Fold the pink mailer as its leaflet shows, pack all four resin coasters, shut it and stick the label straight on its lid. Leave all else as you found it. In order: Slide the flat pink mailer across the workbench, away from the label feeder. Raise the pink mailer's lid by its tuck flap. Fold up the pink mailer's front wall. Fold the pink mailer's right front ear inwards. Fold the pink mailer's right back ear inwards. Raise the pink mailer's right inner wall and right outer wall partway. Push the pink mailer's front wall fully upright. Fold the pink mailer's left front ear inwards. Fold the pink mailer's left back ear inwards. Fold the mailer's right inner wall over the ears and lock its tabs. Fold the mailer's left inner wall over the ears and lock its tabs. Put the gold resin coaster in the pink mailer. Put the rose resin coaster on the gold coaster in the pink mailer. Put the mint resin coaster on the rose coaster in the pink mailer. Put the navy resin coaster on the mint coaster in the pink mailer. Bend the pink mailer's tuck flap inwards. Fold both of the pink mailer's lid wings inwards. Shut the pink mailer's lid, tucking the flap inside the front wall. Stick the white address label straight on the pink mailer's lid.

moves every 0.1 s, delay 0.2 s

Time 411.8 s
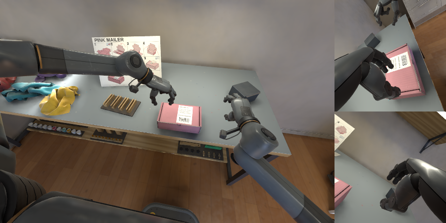C551 R564611346500578562512438578050t516514623i527580625m506580624r487540566e606605221 L492612355500600500401500485050t517486624i527420624m506420624r487460566e404533306 E510550

L472496507499497501500
L486498504
L496499501
hold
hold
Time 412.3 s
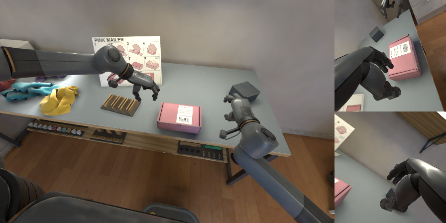C551 R564611346501578562512438578050t516514623i527580625m506580624r487540566e606605221 L477610359500600500402500480050t517486624i527420624m506420624r487460566e395533297 E510550

hold
hold
hold
hold
hold
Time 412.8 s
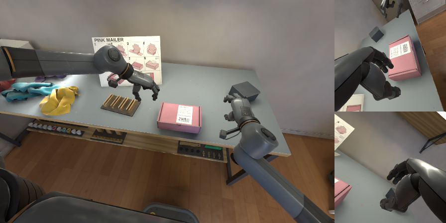C551 R564611346501578562512438578050t516514623i527580625m506580624r487540566e606605221 L477610359500600500402500480050t517486624i527420624m506420624r487460566e395533297 E510550

hold
hold
hold
hold
hold
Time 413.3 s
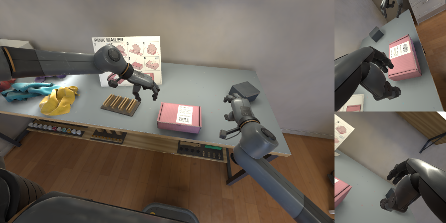C551 R564611346501578562512438578050t516514623i527580625m506580624r487540566e606605221 L477610359500600500402500480050t517486624i527420624m506420624r487460566e395533297 E510550

done
